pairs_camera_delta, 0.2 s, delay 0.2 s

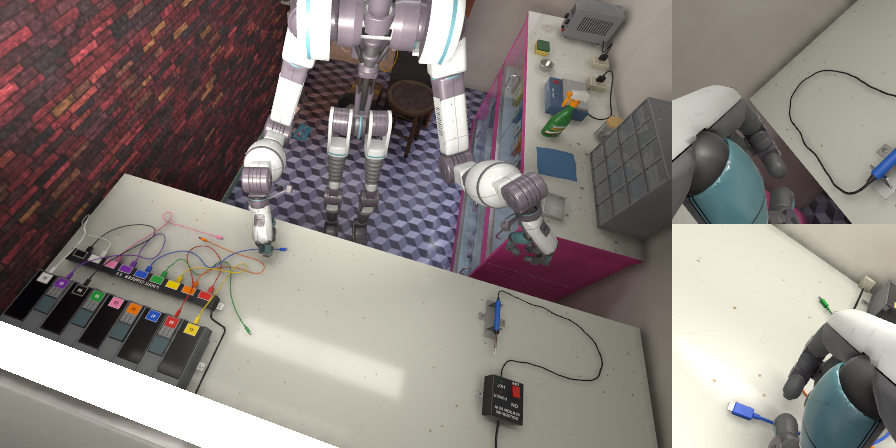R -229 74 1177, 5 51 86, -10 86 -51, 7, tips 24 39 133, 26 78 135, 9 54 93. L 567 98 1018, -4 50 86, -84 -48 24, 3, tips 24 -41 133, 27 -75 135, 9 -55 93. Base. Camera 1102, 5 -50 -86

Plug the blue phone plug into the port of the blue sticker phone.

R: position x=+23 y=+13 z=+22 rotation rx=-3.6 ry=+0.1 rz=+0.4 grip=-1 thumb thumb_x=+0 thumb_y=+0 thumb_z=+0 index index_x=+0 index_y=+0 index_z=+0 middle middle_x=+0 middle_y=+0 middle_z=+0 | L: position x=+0 y=+0 z=+0 grip=-1 thumb thumb_x=+0 thumb_y=+0 thumb_z=+1 index index_x=+0 index_y=+0 index_z=+1 middle middle_x=+0 middle_y=+0 middle_z=+1 | base forward=+0 left=+0 turn_left=+0.0
